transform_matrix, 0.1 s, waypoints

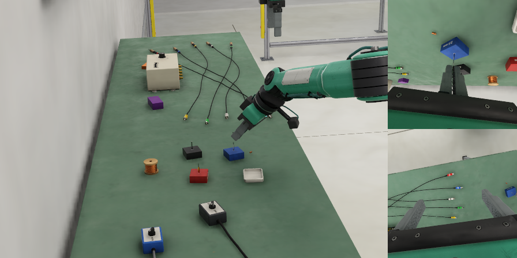R 567 -400 293, 0 0 -100, 0 100 0, 110. L 720 -108 69, 53 -35 -77, 56 83 1, 3. Camera 894 1534 735, -3 -93 -36, -100 5 -5
right matrix: -1.000 0.001 -0.002 0.567 0.001 1.000 0.001 -0.400 0.002 0.001 -1.000 0.293; gripper: 0.110
left matrix: -0.639 0.555 0.533 0.720 0.432 0.832 -0.349 -0.108 -0.637 0.007 -0.771 0.069; gripper: 0.003

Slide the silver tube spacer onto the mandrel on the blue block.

right matrix: -1.000 0.001 -0.001 0.567 0.001 1.000 0.000 -0.399 0.001 0.000 -1.000 0.293
left matrix: -0.688 0.557 0.465 0.720 0.464 0.830 -0.309 -0.106 -0.559 0.003 -0.829 0.061; gripper: 0.000
